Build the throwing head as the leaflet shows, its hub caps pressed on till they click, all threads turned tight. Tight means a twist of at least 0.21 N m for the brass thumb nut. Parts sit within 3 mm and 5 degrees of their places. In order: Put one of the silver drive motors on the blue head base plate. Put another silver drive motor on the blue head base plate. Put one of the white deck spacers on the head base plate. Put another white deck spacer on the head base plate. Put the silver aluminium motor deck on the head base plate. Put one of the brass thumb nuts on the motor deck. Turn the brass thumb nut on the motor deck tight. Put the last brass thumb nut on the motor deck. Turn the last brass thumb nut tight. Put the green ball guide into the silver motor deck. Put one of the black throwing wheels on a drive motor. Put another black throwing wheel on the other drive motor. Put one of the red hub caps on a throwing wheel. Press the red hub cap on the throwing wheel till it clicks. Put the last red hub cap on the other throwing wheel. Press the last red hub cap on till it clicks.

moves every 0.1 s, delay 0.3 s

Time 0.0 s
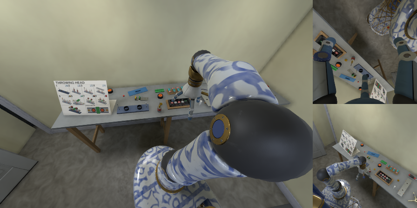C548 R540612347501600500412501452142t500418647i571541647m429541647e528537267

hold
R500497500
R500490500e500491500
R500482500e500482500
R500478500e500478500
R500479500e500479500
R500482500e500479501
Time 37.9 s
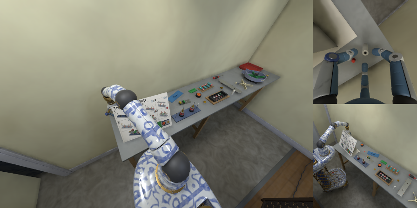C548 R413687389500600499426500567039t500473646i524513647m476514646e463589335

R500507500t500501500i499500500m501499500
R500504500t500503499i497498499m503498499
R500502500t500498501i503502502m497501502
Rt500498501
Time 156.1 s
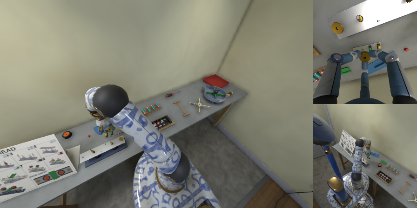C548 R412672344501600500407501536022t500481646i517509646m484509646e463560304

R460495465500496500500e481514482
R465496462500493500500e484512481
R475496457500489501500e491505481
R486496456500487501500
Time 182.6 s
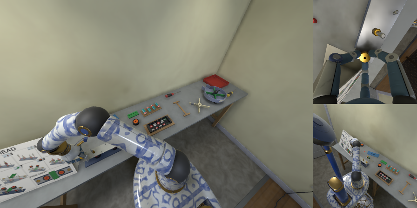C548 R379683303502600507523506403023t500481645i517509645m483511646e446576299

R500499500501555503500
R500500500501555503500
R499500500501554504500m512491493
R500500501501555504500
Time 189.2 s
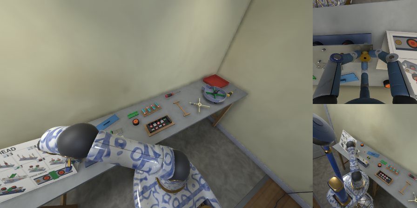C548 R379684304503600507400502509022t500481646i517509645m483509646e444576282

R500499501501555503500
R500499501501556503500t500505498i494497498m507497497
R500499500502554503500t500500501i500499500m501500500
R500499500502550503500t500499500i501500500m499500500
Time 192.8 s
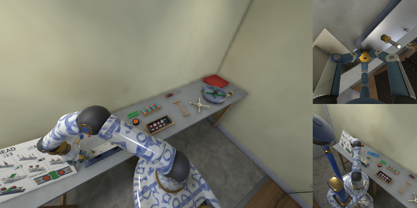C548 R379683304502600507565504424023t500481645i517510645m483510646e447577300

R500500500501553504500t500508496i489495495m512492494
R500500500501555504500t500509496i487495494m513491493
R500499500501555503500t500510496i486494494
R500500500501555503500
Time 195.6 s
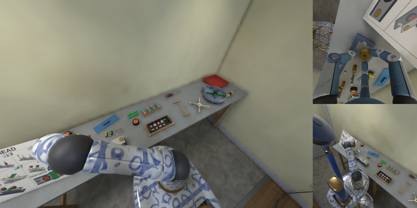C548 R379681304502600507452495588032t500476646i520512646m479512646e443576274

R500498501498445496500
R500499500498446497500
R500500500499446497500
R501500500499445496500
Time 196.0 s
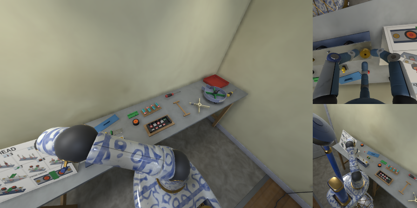C548 R379680304502600507401502512034t500475646i521512646m478512647e444574280

R500501500499445496500
R500502500499445497500
R501502500499446497500e501502511
R501503501499445496500
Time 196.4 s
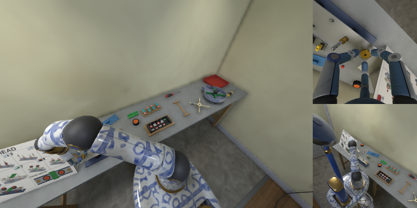C548 R379680304502600507418506443034t500475646i522513646m478512647e445574288

R500505500499446496500
R500507500499445496500
R500506500499450497500t500505500i496498500m505498500
R500502500499459498500
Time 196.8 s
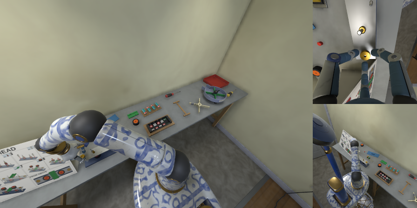C548 R379681304502600507498507400034t500475646i522513646m478512647e446574294

R501500501499473498500i496498500
R501500500500488499500t500502499i497498499m504497498
Rt500506497i493495496m510495495
hold
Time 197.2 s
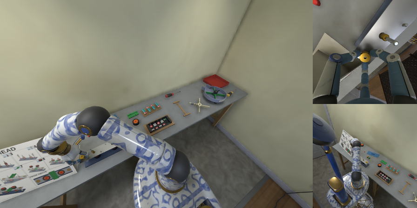C548 R379683304502600507562504422027t500480647i519511647m481511647e446577299

Rt500507497i492496496m511496495
R500499501500508501500m511495495
R500499500500521502500
R500499500501535502500i492496496
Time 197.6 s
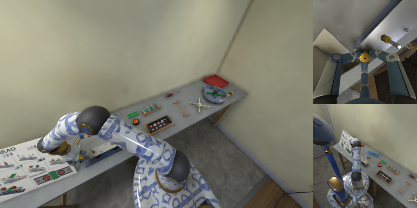C548 R379684304502600507567504426024t500481646i517510645m482509646e447577300

R500499500501547503500
R500499500501553504500t500507497i490497496m509492495
R500499500501554504500i488497495m510491494
R500499500501555503500t500509496i486496494m511489493e497498482
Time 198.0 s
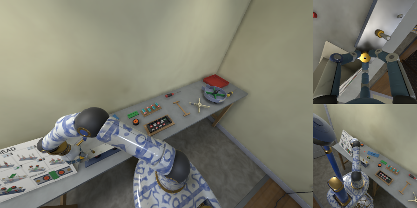C548 R379684304502600507541505409023t500481646i518509645m483511646e446577298

R500499500501555503500t500506498i490499497m507492496
R500499500501555504500m507491496
R500499500501555504500i489500496m506491496
R500499500501555504500t500507497i488501496
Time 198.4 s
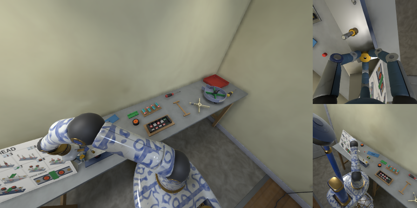C548 R379684304503600507452507412022t500481646i518508645m484511646e445576292

R500500500501555503500t500508496i486501495m507489495
R500500500500493499500t500509495i485500494m508488494
Rt500509496
Ri488497495m511492494
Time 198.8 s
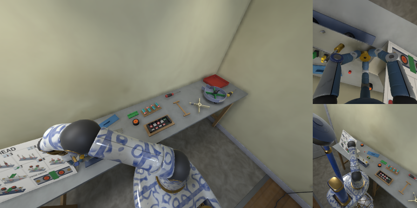C548 R379684304502600507406504466023t500481646i519507645m484511646e444575285

Ri490494495m512495495
hold
Rt500508497i492495497m510496496
Rt500503499i497498499m504498499
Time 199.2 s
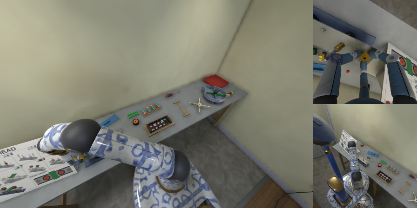C548 R379684304503600507408505461022t500481646i515512645m481507646e444575286

Rt500499500i500501500m499500500
Rt500499500i500501500
R500500501t500498500i501501500m498501500
Rt500498500i501501500m498501500
Ri501501499
hold
R500499500500501501500
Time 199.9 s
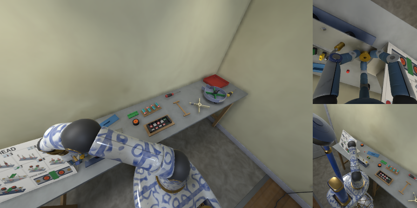C548 R379684304502600507408505461027t500478646i518513646m480508646e444575286

R500495500500511501500
R500491500500522502500t500499500i501499501m499502500
R500498501497528503500i502499501m499503500
R501508501493528503500t500502500i502499501m503502500
R501508501494518502500t500504500i498497501m505500500
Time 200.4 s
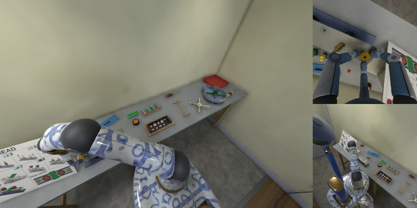C548 R379683304502600507406504467030t500477646i518513645m479508646e444575286

R500503501t500504500
Rt500504500i497498500m504498500
Rt500503499i496497498m504498498
Rt500513494i484491491m515491491
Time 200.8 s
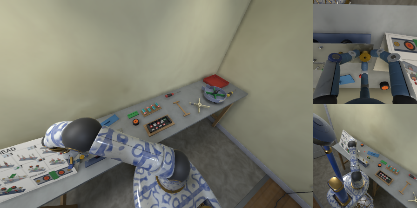C548 R379684304500600500400500503029t500478646i520512646m481511646e445575287

Rt500522488i474485483m525486483
Rt500523487i473484481m525485482
Rt500518491i478487487m519488488
Rt500517492i479487488m518488489
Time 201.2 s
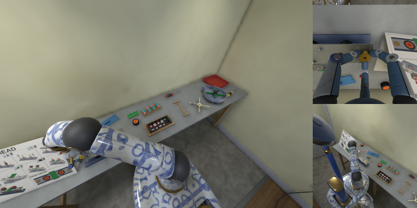C548 R379684304499600500400499503023t500480646i518510646m484509645e445575287

Rt500516492i480487488m517489490
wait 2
R500499499500508500500
R501499499500515499500
R501499499500518499500t500518491i479486487m518487488
R500499498500518500500t500520489i476485484m520484486
R500499498500518500500t500523487i472484481m522482483
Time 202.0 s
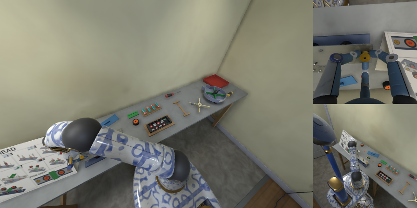C548 R379684304500600500401500511021t500481646i517510646m486510645e445575286

R500499499500519500500t500524486i471485480m524481481
R500499499500518500500i471487481
R500499499500518500500m522479482
R500499499500518500500t500523487i469490481m521477482e499501491
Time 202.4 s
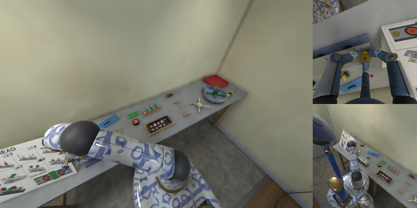C548 R379684304500600500407500537021t500481646i518507645m486511645e444575284

R499499499500518500500
R499499499500519500500i468492481m519475482
R500499499500518500500
R500499499500513501500i468494481m519473482
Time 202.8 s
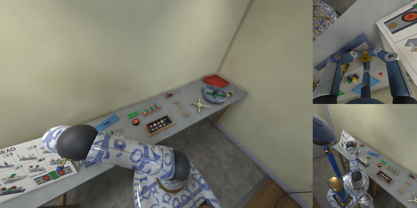C548 R379684304500600500420500560021t500482645i519505645m488513645e443576282

R499499499500509501500
R499499499500507500500i467495481m518472481
R500500500500500500500
Rt501523487i467495481m518471481
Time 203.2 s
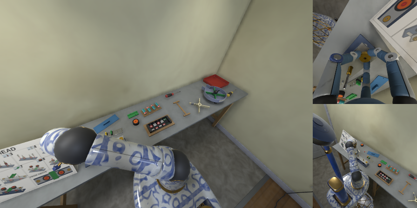C548 R379684304500600500435499576021t500482645i518505645m488513645e443576279

hold
Rt501523487i467496481m519471480
hold
Rt501521488i470493482m520475481
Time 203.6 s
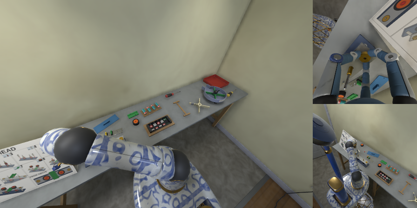C548 R379684304500600501435499576020t500482645i518506645m487512645e443576279

Rt500510496i487496494m510490494
Rt500499500i500499500m501501500
Ri501500500m500501500
Rt500499500i501501500m499500500
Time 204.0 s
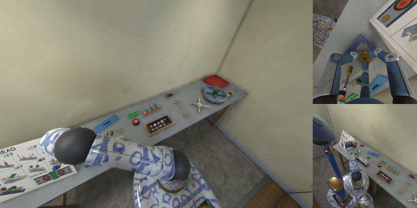C548 R379684304500600500435499576021t500481645i517507645m486510645e443576279

Rt500499500m499500500
hold
R500499500
R500498500m499499499
R500494500
R500489500
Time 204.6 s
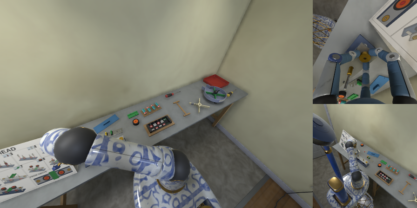C548 R379684304500600500436499577026t500479646i520507646m484513646e443576279

R501480500
R501470500i500502500m498500501
R502465502t500499500i500503500m497500501
R504467506500501500500t500498501i501504501m496500502
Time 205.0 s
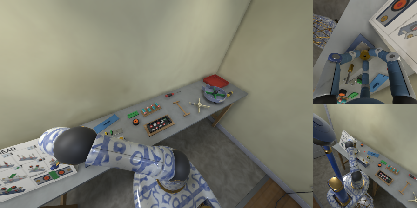C548 R379681304500600500436499577026t500479646i520507646m483512645e444575279

R510477514500504500500t500492501i506506501m492503501
R517487523500506500500t500487501i511508501m489506501
R523495533499508500500t500483500i514509500m486508500
R528499540499510500500t500483500i516509500m484509500
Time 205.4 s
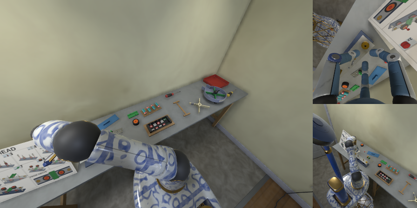C548 R380667306499600501437499578030t500477646i521511646m480512646e449568279

R531500543500511500500t500487500i512507500m487507500
R531499543500512500500
R531500543500512499500
R531500543500511500500
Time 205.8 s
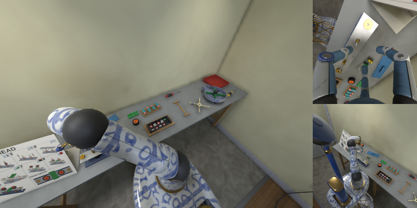C548 R391665320499600500448500585069t500457647i537521647m464521647e454562285

R531500543500512500500e507498516
R531500544499513500500e505500516
R530500544499514500500
R531500544500516500500
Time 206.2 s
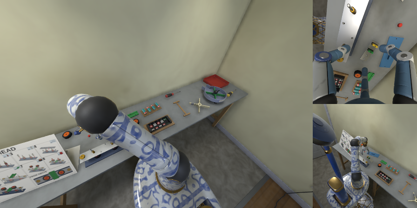C548 R406665340498600500464500593079t500452647i541524647m458524647e459559293

R530500545500518500500
R529500544499520500500
R528500545499524500500
R526500544499527500500
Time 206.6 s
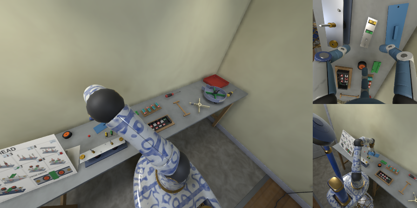C548 R419665359498600499486501599079t500452647i541524647m458524647e461560301

R523500540499529500500
R518500534499530500500
R515502530498531500500
R512505528498531500500
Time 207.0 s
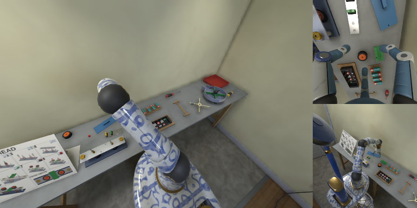C548 R431665378497600498524503597079t500452647i541524647m458524647e463564311

R510514525499529500500
R510525523499528500500
R508534518499523500500
R505539512500514501500
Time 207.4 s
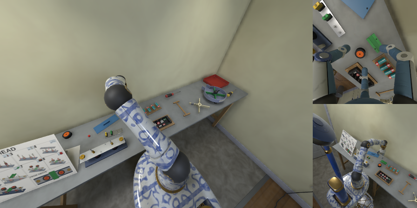C548 R438667391496600496566505575079t500452647i541524647m458524647e462570320

R502535506500507501500e494522510
R501527502500503500500
R500517501
R501509500
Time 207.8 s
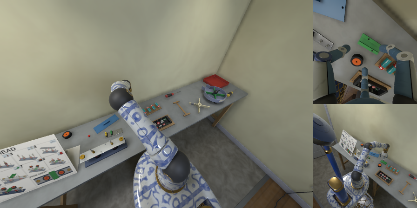C548 R441682398495600496585507553079t500452647i541524647m458524647e461581328

hold
R500501499
hold
hold
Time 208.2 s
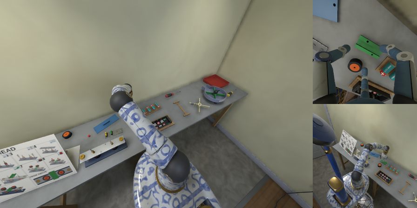C548 R441688398495600496586506551079t500452647i541524647m458524647e459586330

R499504502
R499509503t500503500i497499500m502499500
R499518503t500505500i496498500m504498500
R499525503t500505500i496497500m505498500
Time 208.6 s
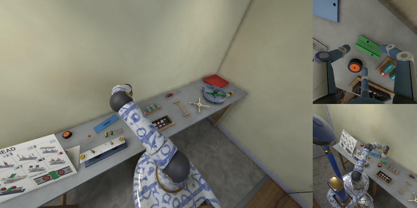C548 R441689398495600496585506552079t500452647i541524647m458524647e459586330

R499524502t500504500i496498500m504498500
R500518501501501500500t500504499i496498499m504498499
R500511500t500507498i491495498m508495498
R500506500t500501500i499500500m501499500
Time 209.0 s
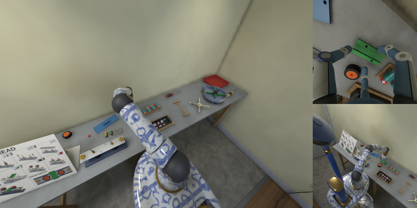C548 R441698399495600496585506552071t500457647i538522647m462522647e458592332

Rt500498501i502501501
Rt500497501
Rt500503500i498499500m502499500
Rt500509500i492495500m507496500
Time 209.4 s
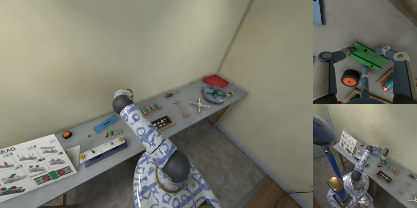C548 R440702400495600497586506551059t500462646i532519646m467519646e458595334

Rt500512500i490494500m510494500
Rt500508500i493496500m507496500
Rt500500499i497499499m503499499
Rt500501498i493497497m507497497
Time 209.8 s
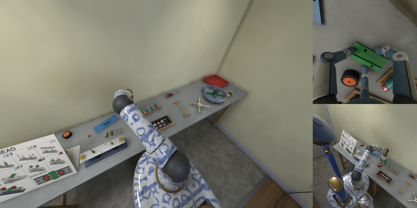C548 R440702400495600497586506551054t500466647i530517647m469517646e458595334

Rt500504498i490495496m510496496
Rt500504498
Ri490497497
hold
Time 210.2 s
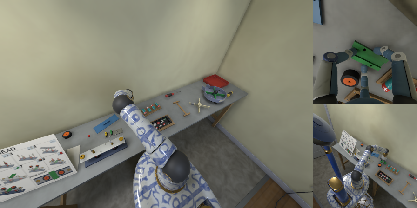C548 R441702399495600497586506551047t500471645i529515646m470515646e458595334

hold
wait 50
R500495500
R500488500
R500476500
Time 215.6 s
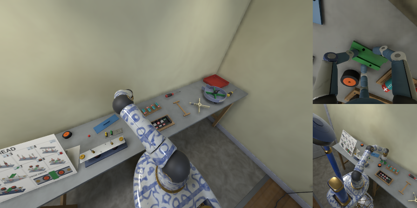C548 R440702400495600497586506551044t500474644i529513646m471514646e458595334

R500466500
R500457499500499500500
R500451498500498500500
R498449494499493500500
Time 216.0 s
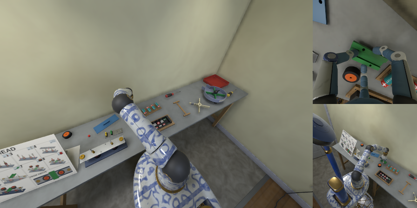C548 R440697400495600497586506551044t500474644i529513646m471514646e458592332

R497452490499486500500
R495462486500478500500e503478485
R493473481500472500500
R491485478500469499500
